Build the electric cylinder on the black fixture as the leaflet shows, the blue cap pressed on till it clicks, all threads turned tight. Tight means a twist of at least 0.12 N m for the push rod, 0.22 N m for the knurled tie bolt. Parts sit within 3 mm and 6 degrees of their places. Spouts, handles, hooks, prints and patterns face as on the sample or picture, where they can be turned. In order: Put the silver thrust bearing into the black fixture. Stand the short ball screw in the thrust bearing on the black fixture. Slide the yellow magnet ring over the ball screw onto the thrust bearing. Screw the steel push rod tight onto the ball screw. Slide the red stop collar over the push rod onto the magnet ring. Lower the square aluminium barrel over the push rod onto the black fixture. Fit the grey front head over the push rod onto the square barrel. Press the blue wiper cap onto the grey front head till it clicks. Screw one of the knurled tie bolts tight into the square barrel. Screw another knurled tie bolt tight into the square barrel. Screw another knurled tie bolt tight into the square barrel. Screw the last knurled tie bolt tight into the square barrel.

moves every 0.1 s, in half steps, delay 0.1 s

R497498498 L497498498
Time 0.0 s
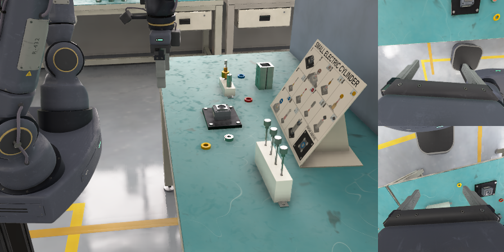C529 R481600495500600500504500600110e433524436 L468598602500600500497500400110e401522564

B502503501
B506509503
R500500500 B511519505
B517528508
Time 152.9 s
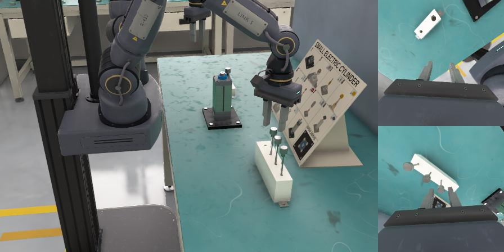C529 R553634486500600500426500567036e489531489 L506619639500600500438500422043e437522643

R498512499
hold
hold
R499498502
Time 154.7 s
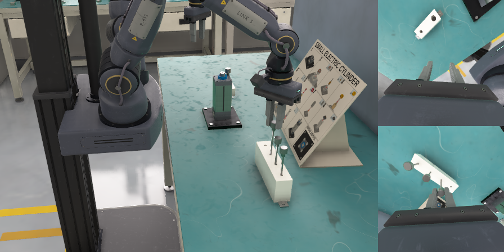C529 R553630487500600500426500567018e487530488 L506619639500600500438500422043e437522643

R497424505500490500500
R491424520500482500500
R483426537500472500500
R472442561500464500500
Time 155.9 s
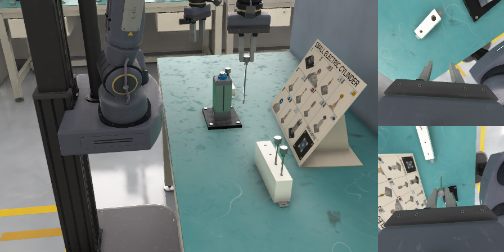C529 R538600524500600500400500501018e469522491 L506619639500600500438500422043e437522643

R454476602500450500500
R458476600502452501500
R459480596502456501500
R461488590502462501500
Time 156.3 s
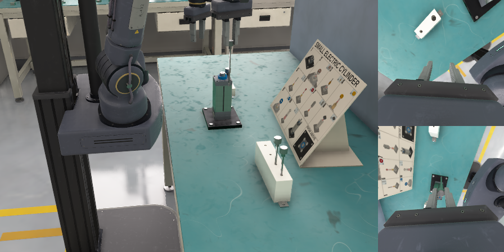C529 R527594549500600500409500459018e472522495 L506619639500600500438500422043e437522643

R464498578500470500500
R476510554501482498500e512500531
R487518528501492498500
R494514508
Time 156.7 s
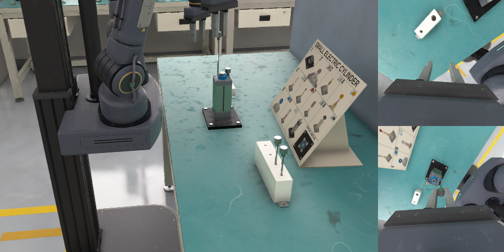C529 R521594566500600500420500440018e476522502 L506619639500600500438500422043e437522643

hold
hold
hold
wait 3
R498500496
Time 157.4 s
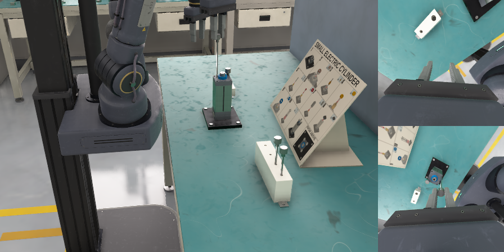C529 R520596567500600500421500439018e476522503 L506619639500600500438500422043e437522643

hold
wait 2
R498500499
R498504499502498501500
R497506498
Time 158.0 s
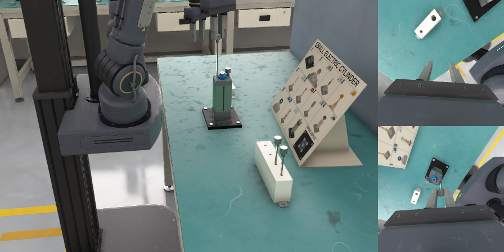C529 R520596566500600500421500439018e476522503 L506619639500600500438500422043e437522643

R497506498503500500500
R498506499
R498508499
R498510499
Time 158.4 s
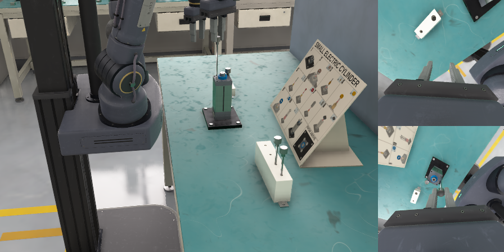C529 R520598566500600502421501438018e476522503 L506619639500600500438500422043e437522643

R498510499
R500510497
R498510499
R498508499
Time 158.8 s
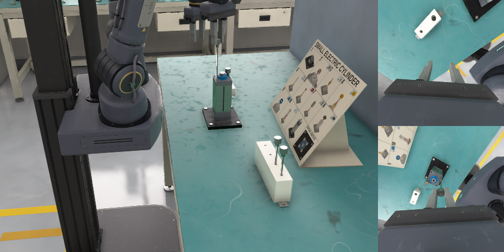C529 R520600566500600501421501438018e477522503 L506619639500600500438500422043e437522643

R498508499
R498508499
R497508498
R497506498
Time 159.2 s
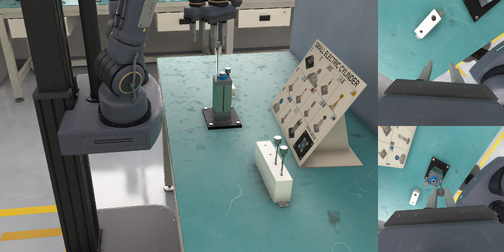C529 R520602566500600502421501438018e477522503 L506619639500600500438500422043e437522643

hold
hold
R498512499
R498526499
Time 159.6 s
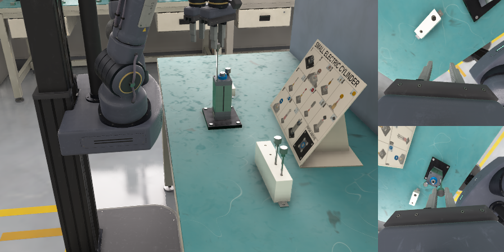C529 R520603566500600502421501438018e478522503 L506619639500600500438500422043e437522643

R498538499
R498544499
R498548499
R496550499
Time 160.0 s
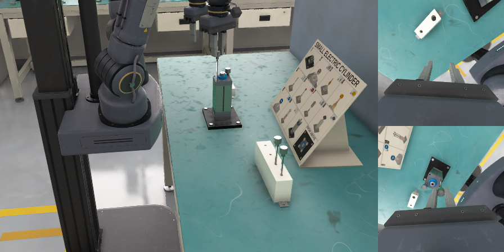C529 R520611566500600502421501438018e480523505 L506619639500600500438500422043e437522643

R496550499
R498548499
R498542499
R498538499
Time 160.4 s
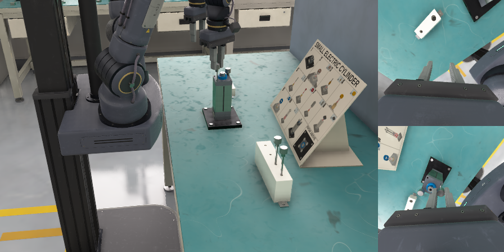C529 R520622566500600502421501438018e484525507 L506619639500600500438500422043e437522643

R498526499
R498514499500506500500
R497506498500546500500
R496502499500588500500
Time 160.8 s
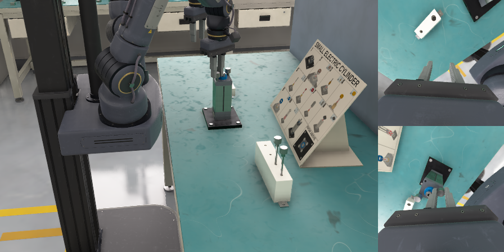C529 R520628566500600501421501439018e487526509 L506619639500600500438500422043e437522643

R496502499500608500500
R496502499500612500500
R496502499500612500500
R496502499500612500500
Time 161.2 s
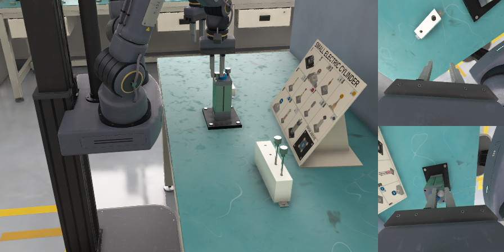C529 R520628566501600501400501508018e483524513 L506619639500600500438500422043e437522643

R496502499499616502500
R496502499499616502500e478494534
R496502499500614500500
R496502499500612500500
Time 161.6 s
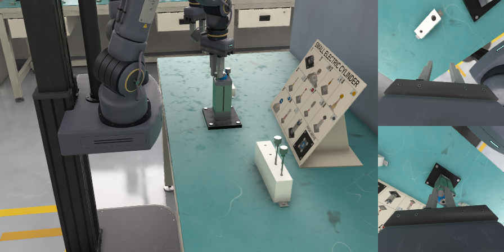C529 R520628566501600500439501579018e479522518 L506619639500600500438500422043e437522643

R497502500499612502500
R497502500499612502500
R497502500500614500500
R497502500502614501500
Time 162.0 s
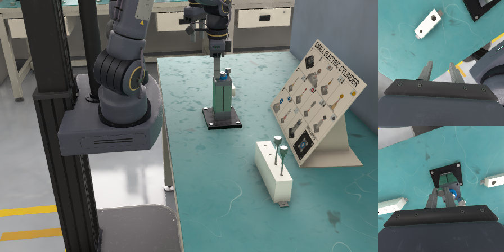C529 R520628566501600499517501599018e474522524 L506619639500600500438500422043e437522643

R497502500502614501500
R497502500500614500500
R497502500502614501500
R497502500502614501500
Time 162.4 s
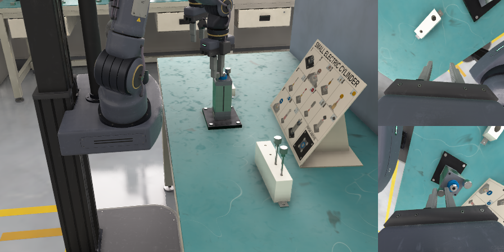C529 R520628566500600498584501554018e470522531 L506619639500600500438500422043e437522643

R497502500500614500500
R497502500500608500500e473508545
R497502500502570501500
hold
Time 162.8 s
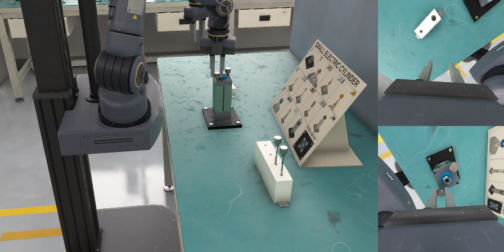C529 R520628566499600499597501475018e465523539 L506619639500600500438500422043e437522643

R497502500500506500500
hold
hold
R498498499
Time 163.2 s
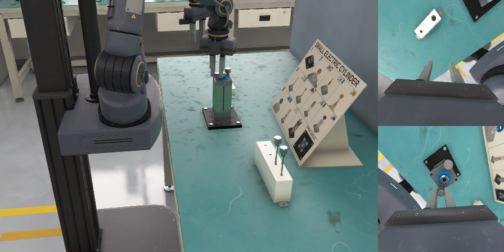C529 R520628566499600499593501465018e464523540 L506619639500600500438500422043e437522643

hold
hold
hold
R498498499500500500510
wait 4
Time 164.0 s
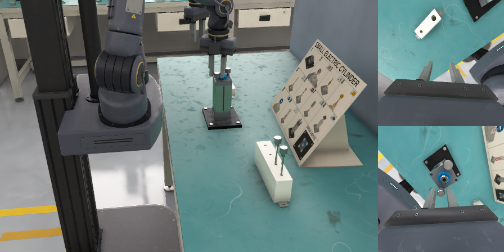C529 R520628566499600499593501465027e464523540 L506619639500600500438500422043e437522643

R497496498501488498500
R497490498501472498500
R497490498501444498500
R498496499501412498500
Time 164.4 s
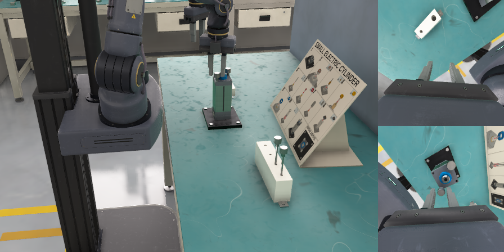C529 R520627566499600500598500479028e464522538 L506619639500600500438500422043e437522643

R498498499500394500500
R497498498500392500500
R497498498500390500500
R497500498500392500500
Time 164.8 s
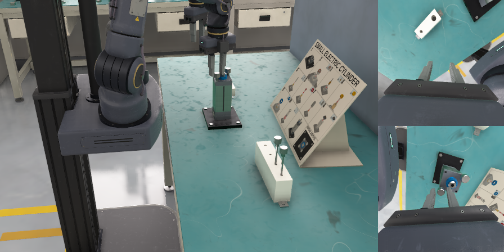C529 R520627566500600500585500553028e468521531 L506619639500600500438500422043e437522643

R498500499502392501500
R498498499502390501500
R500498497500388500500
R498498499500390500500
